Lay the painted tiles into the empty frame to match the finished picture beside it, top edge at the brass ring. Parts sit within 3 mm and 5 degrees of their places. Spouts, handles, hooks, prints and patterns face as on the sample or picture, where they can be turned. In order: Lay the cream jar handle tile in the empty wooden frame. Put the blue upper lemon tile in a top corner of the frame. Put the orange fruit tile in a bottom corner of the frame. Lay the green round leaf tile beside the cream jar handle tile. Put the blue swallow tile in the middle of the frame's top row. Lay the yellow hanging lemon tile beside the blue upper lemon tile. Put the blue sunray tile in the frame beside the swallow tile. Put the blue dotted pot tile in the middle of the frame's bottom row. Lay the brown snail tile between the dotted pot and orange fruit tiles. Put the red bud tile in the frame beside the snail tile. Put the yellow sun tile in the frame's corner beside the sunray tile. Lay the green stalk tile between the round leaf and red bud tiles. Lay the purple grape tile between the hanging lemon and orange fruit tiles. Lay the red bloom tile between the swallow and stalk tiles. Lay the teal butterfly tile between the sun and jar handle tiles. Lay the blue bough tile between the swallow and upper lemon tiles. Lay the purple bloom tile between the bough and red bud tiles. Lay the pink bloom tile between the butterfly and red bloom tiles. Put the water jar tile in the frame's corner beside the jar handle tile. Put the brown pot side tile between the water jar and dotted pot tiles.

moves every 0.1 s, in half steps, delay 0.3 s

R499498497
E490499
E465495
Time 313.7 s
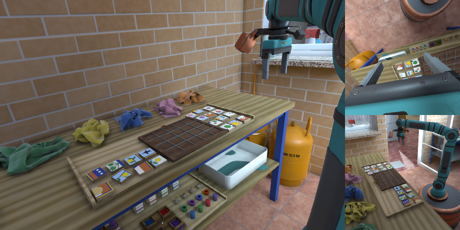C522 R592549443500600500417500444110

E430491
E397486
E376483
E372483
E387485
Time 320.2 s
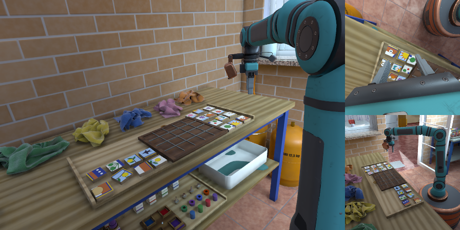C522 R580572475500600499477499403067

R465594590500438500500
R468582577502446500500
R475558557502460501500
R485540539502470501500
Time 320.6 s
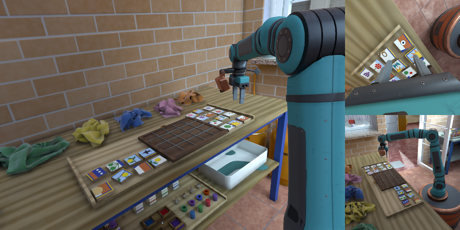C522 R572591495500600499524499403057

R492520520
R495508509
hold
R499496497
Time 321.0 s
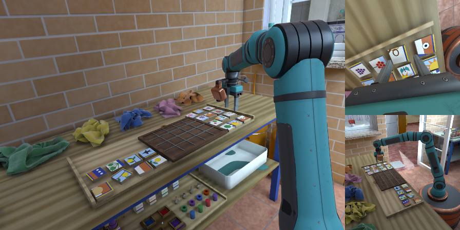C522 R568604507500600499550500413057

hold
hold
hold
R499496497
R499494494
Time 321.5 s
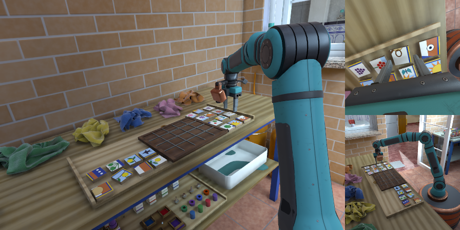C522 R567605508500600500553500415057

hold
hold
R499496497
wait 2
R499514502
R498528503
R498536503
R499528502
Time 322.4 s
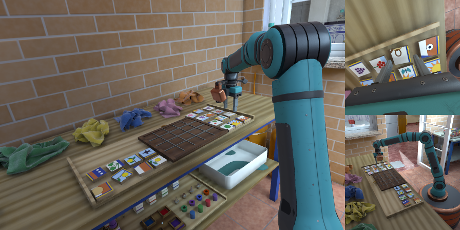C522 R567605508500600500553500415057

R500520500
R501514498
R499510497
R499504497
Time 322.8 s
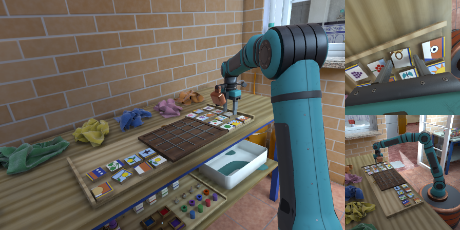C522 R567610509500600500553500415057

hold
R499498497500500500489
hold
hold
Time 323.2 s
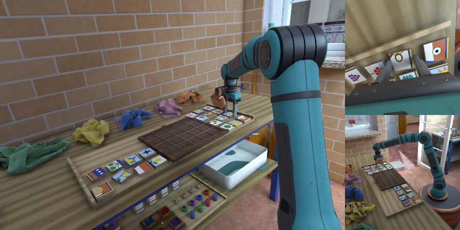C522 R567613509500600500553500415057

hold
R498494499
R499474497
R498452496500500500490
R486438484500506500500
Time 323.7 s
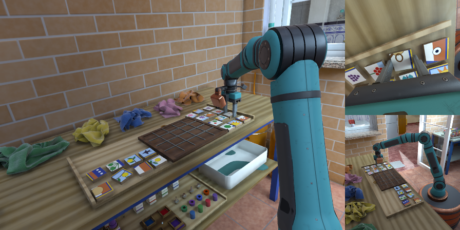C522 R567613509500600500553500415053

R468440471500514500500
R442456448501528498500
R421468429501538498500
R400484410500548500500
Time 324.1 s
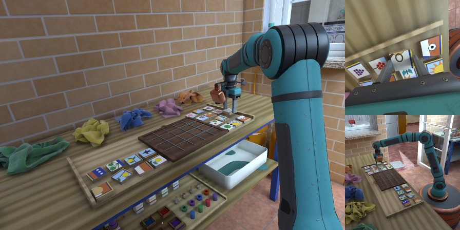C522 R566606508500600500551500414053

R389490401501554503500
R384496397501556503500
R381496394499558502500
R380496394500558500500
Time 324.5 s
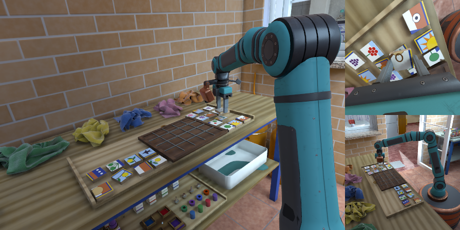C522 R552601495501600500530500404053

R380496394500558500500
R381496393500558502500
R381496393500558502500
R380498392498558502500
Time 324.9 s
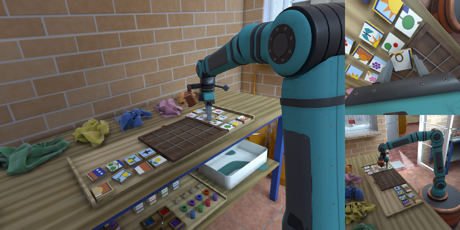C522 R531601478501600500495500400053

R380496392498558501500
R380498394498558501500
R383500397501558502500
R392506406501552502500
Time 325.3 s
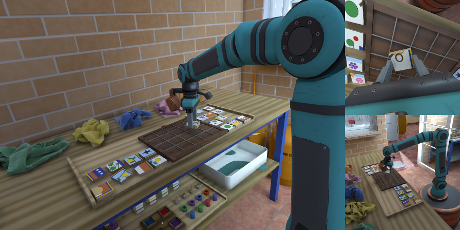C522 R510601459500600500460501408053

R407512417500544503500
R430520437498534501500
R451522456499524501500
R474518476500514500500
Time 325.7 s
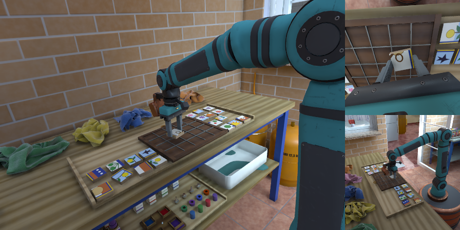C522 R492601444501600501435501424053

hold
hold
R500496500
hold
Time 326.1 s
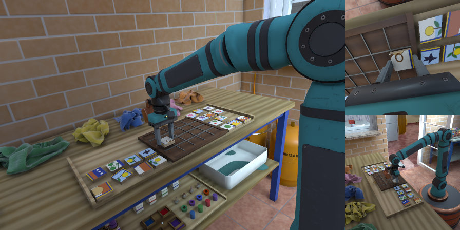C522 R482606434500600500423500437053

hold
hold
R503498500
hold
hold
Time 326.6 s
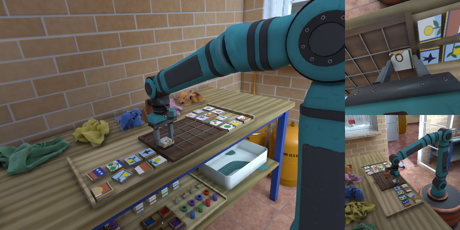C522 R482606434500600500423500437053

hold
R500502500
R499508502
R499512502
R500512500
R501512498
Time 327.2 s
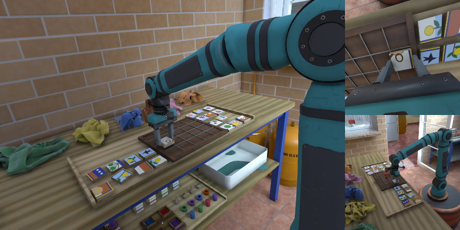C522 R482606435500600500423500437053

R501510498
R501508498
hold
hold
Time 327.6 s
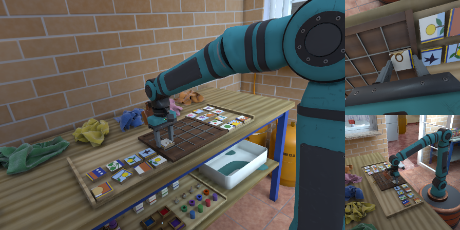C522 R482608435500600500423500437053

R501498498500500500510
R501498498500500500505
hold
hold
